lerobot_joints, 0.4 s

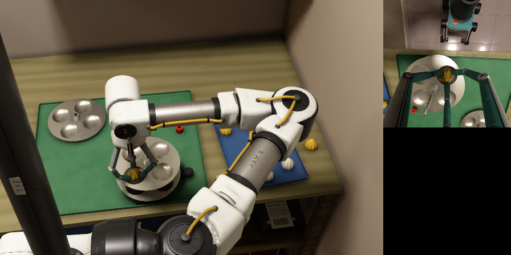R joints 98 45 -89 139 93 -91 28, 419 -95 105, 0 0 -100, 41 91 0, 31, tips 0 -22 199, 19 11 200, -19 11 200. Torso joints 291. Base. Camera -328 -182 1164, 64 -6 -76, -8 -100 1
{"j1.pos": 97.7, "j2.pos": 45.1, "j3.pos": -89.2, "j4.pos": 138.7, "j5.pos": 93.3, "j6.pos": -90.6, "j7.pos": 28.2, "grip.pos": 18, "thumb_x.pos": 0.0, "thumb_y.pos": -22.2, "thumb_z.pos": 199.4, "index_x.pos": 18.9, "index_y.pos": 10.9, "index_z.pos": 199.7, "middle_x.pos": -19.2, "middle_y.pos": 11.1, "middle_z.pos": 199.6, "t1.pos": 290.7, "forward.pos": 0.0, "left.pos": 0.0, "turn_left.pos": 0.0}

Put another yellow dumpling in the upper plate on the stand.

{"j1.pos": 103.8, "j2.pos": 45.5, "j3.pos": -84.6, "j4.pos": 137.1, "j5.pos": 102.9, "j6.pos": -93.6, "j7.pos": 26.8, "grip.pos": 25, "thumb_x.pos": 0.0, "thumb_y.pos": -28.0, "thumb_z.pos": 199.3, "index_x.pos": 24.3, "index_y.pos": 14.1, "index_z.pos": 199.5, "middle_x.pos": -24.8, "middle_y.pos": 14.6, "middle_z.pos": 198.9, "t1.pos": 292.8, "forward.pos": 0.0, "left.pos": -0.1, "turn_left.pos": 0.0}
